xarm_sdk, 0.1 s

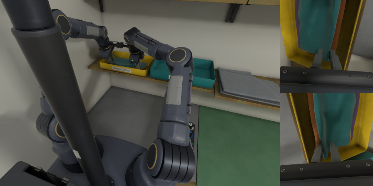R 620 91 385, 40 -1 -92, 92 -1 40, 18. L 621 279 386, 41 -1 -91, -91 1 -41, 18. Base. Camera -167 -180 819, 74 24 -62, 32 -95 1
right.set_servo_cartesian([620.2, 90.7, 385.1, 156.4, 0.1, 89.4])
right.set_gripper_position(136)
left.set_servo_cartesian([621.3, 278.9, 386.2, -155.6, -0.1, -90.7])
left.set_gripper_position(143)
base.move(0.0, 0.0, 0.0)

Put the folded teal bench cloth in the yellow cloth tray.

right.set_servo_cartesian([614.2, 90.2, 385.6, 160.4, -0.1, 89.4])
left.set_servo_cartesian([615.4, 278.4, 385.5, -160.2, 0.2, -90.7])
